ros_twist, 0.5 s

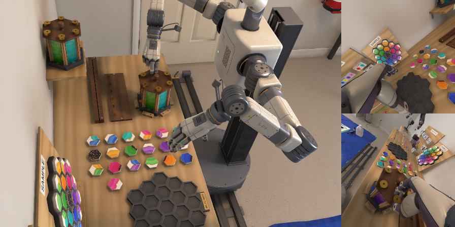R 438 -26 163, -1 0 -100, 25 97 0, 16, tips 14 31 124, 24 62 124, 6 63 124, -10 43 56, -22 42 51. L 429 498 308, 0 0 -100, -100 0 0, 96, tips 15 12 123, 21 -106 124, 4 -106 125, -13 -107 122, -28 -104 102. Base. Camera 723 1140 1197, -22 -64 -74, -97 21 11

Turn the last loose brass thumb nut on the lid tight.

right_twist: {linear: {x: 0.000, y: 0.000, z: 0.000}, angular: {x: 0.00, y: 0.00, z: -0.09}}
right_gripper: {position: 0.001}
right_thumb: {thumb_x: 0.003, thumb_y: 0.002, thumb_z: 0.000}
right_index: {index_x: -0.002, index_y: -0.002, index_z: 0.000}
right_middle: {middle_x: 0.000, middle_y: 0.000, middle_z: 0.000}
right_ring: {ring_x: 0.000, ring_y: 0.000, ring_z: 0.000}
right_little: {little_x: 0.000, little_y: 0.000, little_z: 0.000}
left_twist: {linear: {x: 0.000, y: 0.000, z: 0.000}, angular: {x: 0.00, y: 0.00, z: 0.00}}
left_gripper: {position: 0.096}
left_thumb: {thumb_x: 0.000, thumb_y: 0.000, thumb_z: 0.000}
left_index: {index_x: 0.000, index_y: 0.000, index_z: 0.000}
left_middle: {middle_x: 0.000, middle_y: 0.000, middle_z: 0.000}
left_ring: {ring_x: 0.000, ring_y: 0.000, ring_z: 0.000}
left_little: {little_x: 0.000, little_y: 0.000, little_z: 0.000}
cmd_vel: {linear: {x: 0.000, y: 0.000}, angular: {z: 0.000}}
